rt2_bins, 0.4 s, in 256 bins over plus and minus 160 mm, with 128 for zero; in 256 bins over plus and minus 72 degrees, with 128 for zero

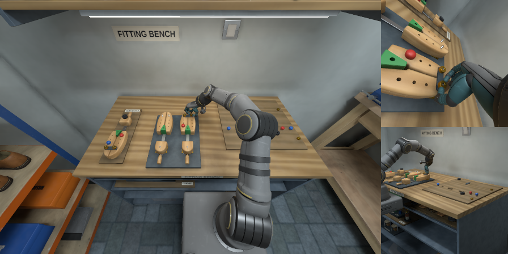R 593 154 60, 0 0 -100, 47 88 0, 7, tips 14 24 91, 15 52 92, 5 36 62. Base. Head 0 49. Camera 18 159 621, 65 0 -76, 0 -100 0

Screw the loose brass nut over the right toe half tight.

0 127 128 128 128 128 90 245 128 132 127 128 128 127 128 128 126 128 128 128 128 128
